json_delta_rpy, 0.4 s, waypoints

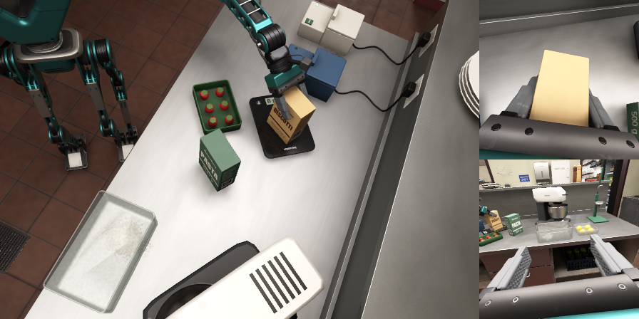R 371 -337 289, 68 73 -7, 73 -67 12, 94. L 473 703 151, 67 31 -67, 42 -91 1, 63. Camera 938 316 1051, -35 20 -92, 22 97 12

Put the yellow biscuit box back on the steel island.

{"left": {"position": {"x": -0.1, "y": 0.3, "z": -0.5}, "rotation": {"roll": 0.1, "pitch": -0.1, "yaw": 0.0}, "grip": 0.86}}
